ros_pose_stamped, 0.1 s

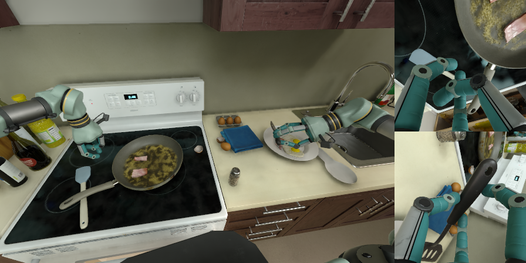R 440 -452 244, 31 74 -59, 69 24 68, 44, tips 0 -8 145, 33 24 147, -32 24 148. L 615 244 188, 0 0 -100, -13 -99 0, 21, tips 0 -28 102, 12 -7 147, -11 -7 147. Base. Head -15 40. Camera 108 -25 652, 74 -20 -65, -27 -96 0
right_pose: {position: {x: 0.4404, y: -0.4515, z: 0.2437}, orientation: {x: -0.418, y: -0.787, z: -0.451, w: 0.040}}
right_gripper: {position: 0.0437}
right_thumb: {thumb_x: 0.0000, thumb_y: -0.0082, thumb_z: 0.1453}
right_index: {index_x: 0.0330, index_y: 0.0244, index_z: 0.1469}
right_middle: {middle_x: -0.0325, middle_y: 0.0238, middle_z: 0.1475}
left_pose: {position: {x: 0.6146, y: 0.2441, z: 0.1881}, orientation: {x: 0.998, y: -0.064, z: 0.002, w: 0.002}}
left_gripper: {position: 0.0210}
left_thumb: {thumb_x: 0.0000, thumb_y: -0.0284, thumb_z: 0.1023}
left_index: {index_x: 0.0119, index_y: -0.0069, index_z: 0.1469}
left_middle: {middle_x: -0.0114, middle_y: -0.0068, middle_z: 0.1466}
base: {forward: 0.0000, left: 0.0000, turn_left: 0.000}
head: {pan: -0.270, tilt: 0.698}

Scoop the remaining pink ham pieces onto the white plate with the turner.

right_pose: {position: {x: 0.4251, y: -0.4597, z: 0.2608}, orientation: {x: -0.354, y: -0.872, z: -0.327, w: 0.077}}
right_gripper: {position: 0.0287}
right_thumb: {thumb_x: 0.0000, thumb_y: 0.0145, thumb_z: 0.1309}
right_index: {index_x: 0.0321, index_y: 0.0078, index_z: 0.1449}
right_middle: {middle_x: -0.0303, middle_y: 0.0065, middle_z: 0.1451}
left_pose: {position: {x: 0.6148, y: 0.2442, z: 0.1879}, orientation: {x: 0.998, y: -0.064, z: 0.002, w: 0.002}}
left_gripper: {position: 0.0206}
left_thumb: {thumb_x: 0.0000, thumb_y: -0.0275, thumb_z: 0.1008}
left_index: {index_x: 0.0118, index_y: -0.0069, index_z: 0.1469}
left_middle: {middle_x: -0.0117, middle_y: -0.0071, middle_z: 0.1467}
base: {forward: 0.0000, left: -0.0001, turn_left: 0.000}
head: {pan: -0.270, tilt: 0.696}
